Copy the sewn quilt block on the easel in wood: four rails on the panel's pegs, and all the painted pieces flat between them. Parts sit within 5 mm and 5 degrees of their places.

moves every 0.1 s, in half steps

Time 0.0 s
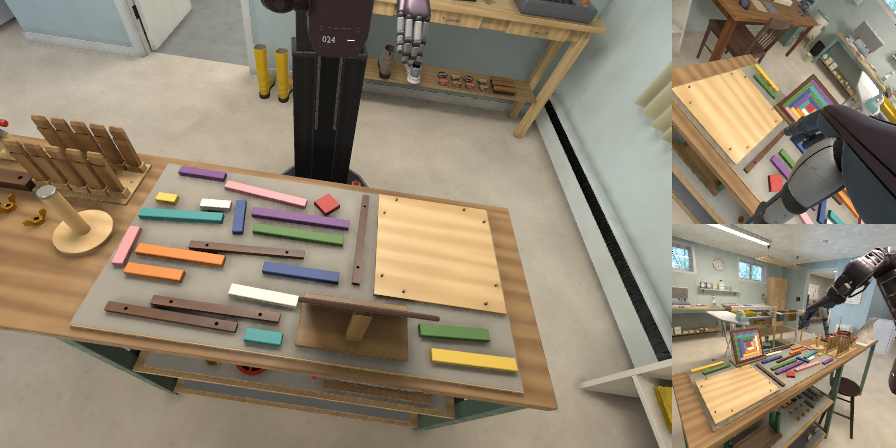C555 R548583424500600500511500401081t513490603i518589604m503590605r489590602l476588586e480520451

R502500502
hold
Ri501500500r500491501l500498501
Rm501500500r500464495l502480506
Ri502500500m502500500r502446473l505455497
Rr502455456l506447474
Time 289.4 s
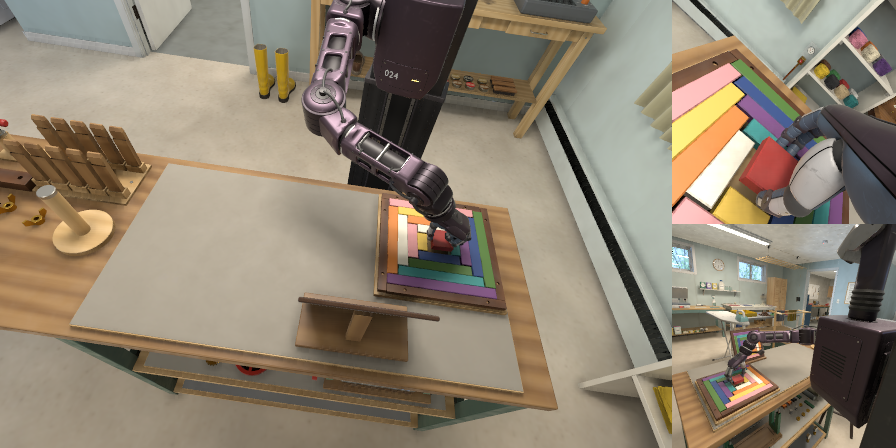C555 R578653351500600500600500491043t512511605i520566605m505566605r491536547l482535543e505604394

R499504503500502500500
R497510503500504500500
R497514503
R501512502e498500501
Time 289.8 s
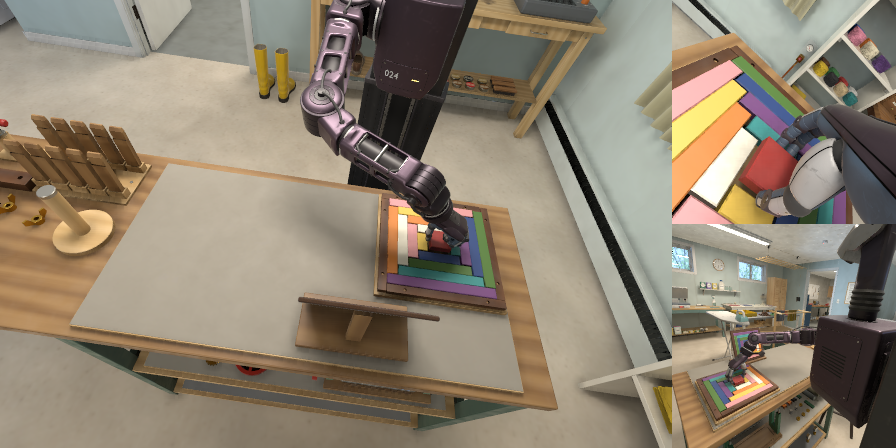C555 R577654351500600501599500490043t513511605i520566605m505566605r491536547l482535543e505605395

R501510502
R503506501t501515498i499493499m500492498
Rt500505500i500498500m500497500
Rt500499500i500501500m500501500
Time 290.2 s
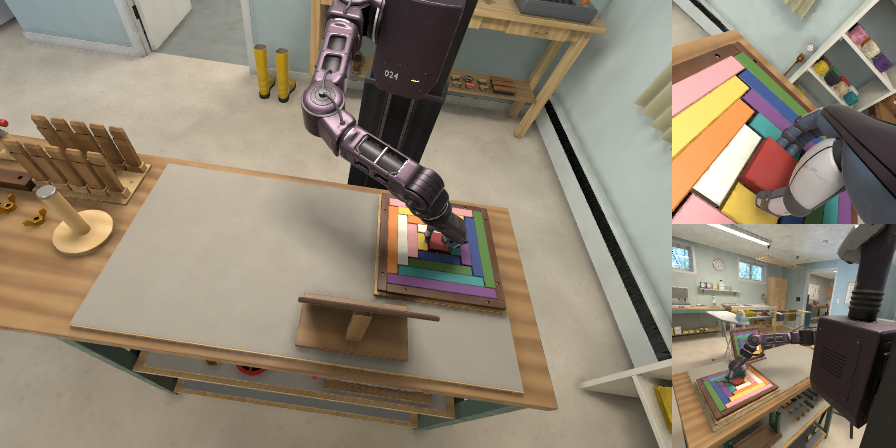C555 R578656351500600500599500490043t513511605i520566605m505566605r491536547l482535543e505605394

Rt500497500i500503500m500503500
Rt500495500i500505500m500505500
Rt500494500i500507500m500507500r500500503l500498502
Rt500497500i500505500m500505500r500499503l500499502
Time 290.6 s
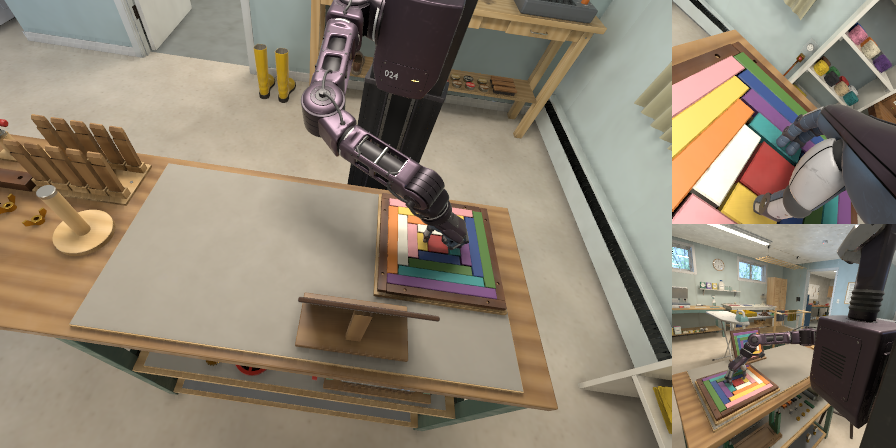C555 R578656351500600500599500490053t512506605i520571605m505571606r491536547l482535543e505605394

Ri500502500r500498506l500499504
Rr500500504l500499502
Rr500500503l501498503
Rr500500502l501499503
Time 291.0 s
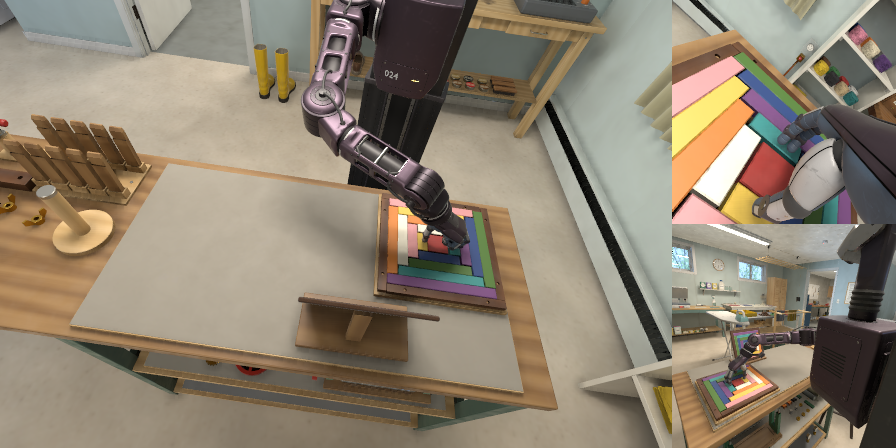C555 R578656351500600500599500490057t512505605i520574605m505574605r491535552l482533547e505605394

Rr500500502l501500503
hold
Rr500500502
R501494502l500500501
R501482502
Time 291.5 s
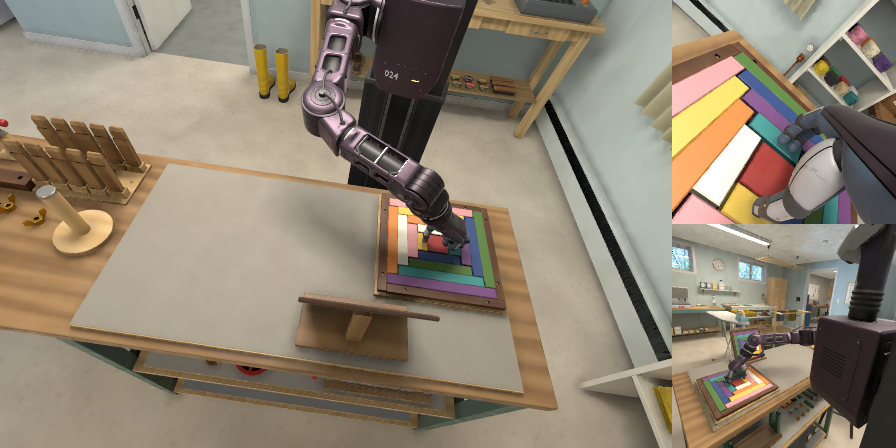C555 R578656351500600500599500490057t512505605i520574605m505574605r491534555l482533550e505605394

R501468502
R501456502
R493450508t500488500i500512500m500512500
R479448516t500485499i500515499m500516500
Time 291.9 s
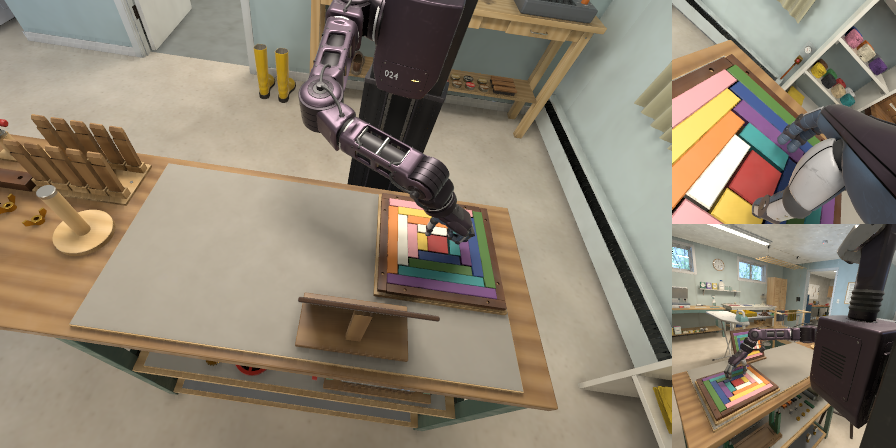C555 R577648352500600500599500490061t512503605i520576606m505576606r491534556l482533550e503601394

R458444530
R439438540e422458517
R426438551i500502499e411458527
R420440556500500500500i500501500
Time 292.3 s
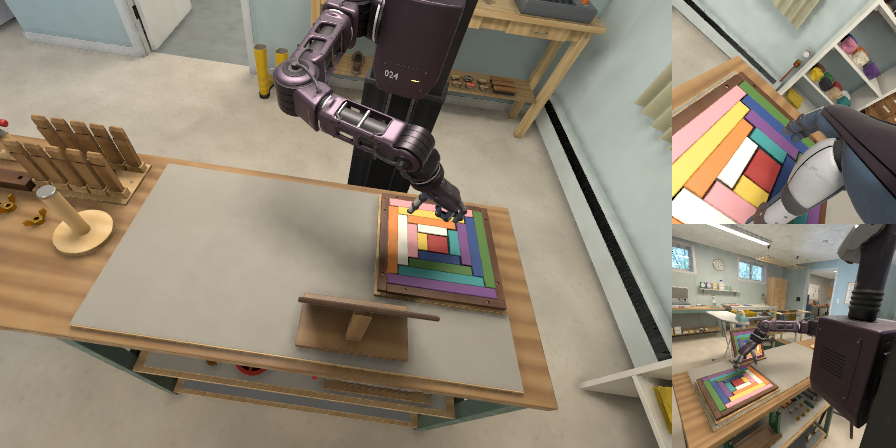C555 R566637358500600500599500489081t512490603i520588604m505590606r491534556l482533550e489594397

R420444556
R423452554
R434466547
R448482536
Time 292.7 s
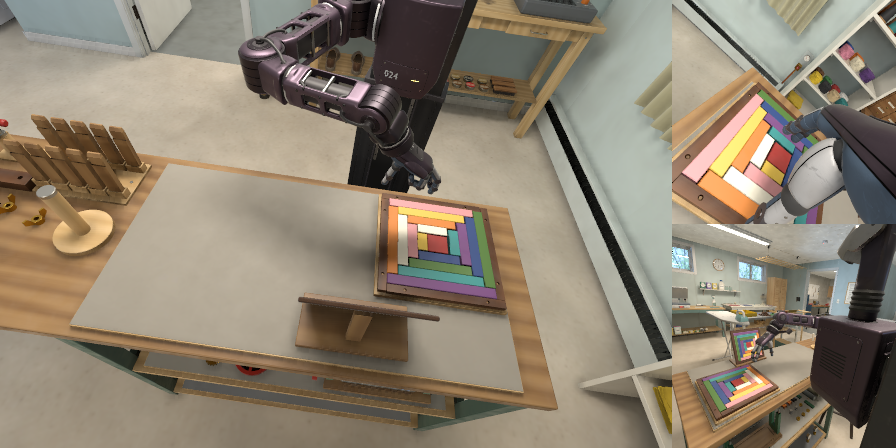C555 R551627369501600499599499489081t512490603i520589604m505590605r491534556l482533550e473590406

R467494524
hold
hold
hold
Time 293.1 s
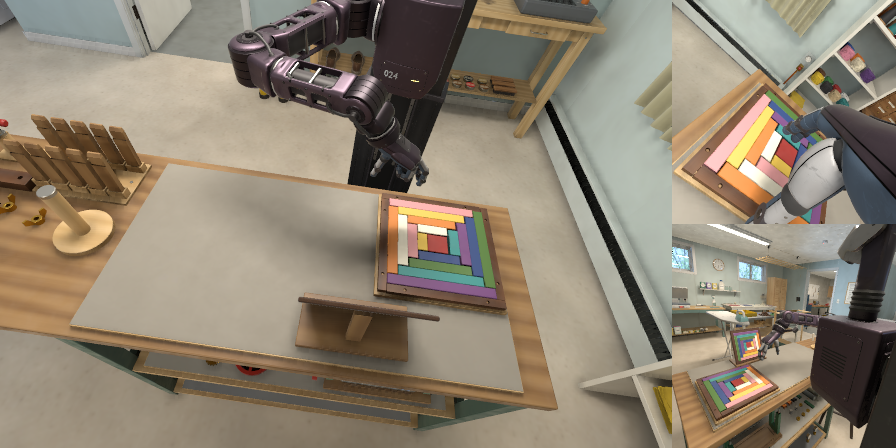C555 R546626372501600500599499489081t512490603i520589604m505590605r491534556l482533550e469590409

R503500501
hold
hold
hold
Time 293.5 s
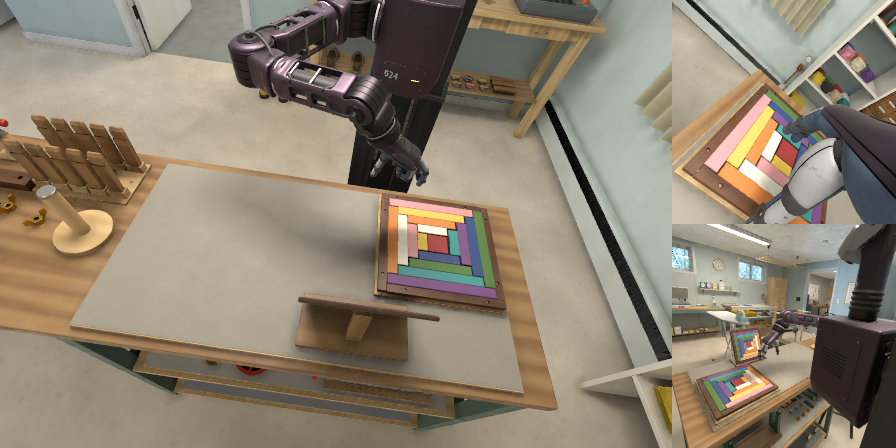C555 R546627372500600500599500489081t512490603i520589604m505590605r491534556l482533550e469590409

hold
hold
hold
hold
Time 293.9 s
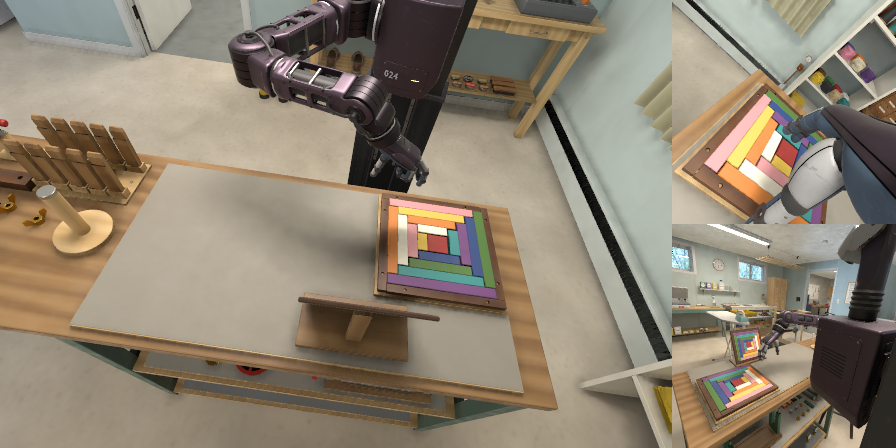C555 R546627372500600500599500489081t512490603i520589604m505590605r491534556l482533550e469590409

done
